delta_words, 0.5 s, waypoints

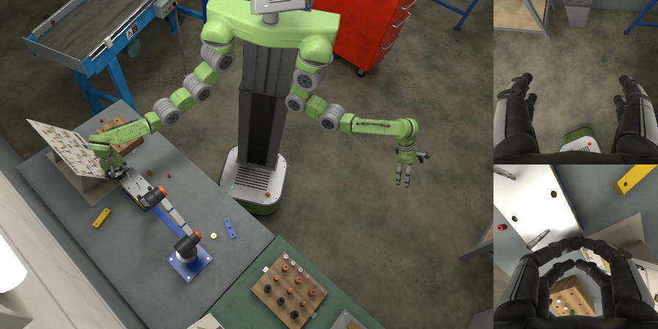R -546 1369 745, 1 100 1, -93 1 -37, 17, tips 19 -16 147, 18 17 147, -18 6 145, -18 -10 145. L 764 1243 712, 42 87 -27, -61 5 -79, 126, tips 18 74 147, 18 -74 147, -18 -74 147, -18 74 147. Base. Camera 1505, 3 86 51, 100 -4 0

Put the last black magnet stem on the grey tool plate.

R up 21 away 4 open 11t500494500i500505500m500515502r500488502 L right 0 tipaway 0i500500500m500500500 B500500500
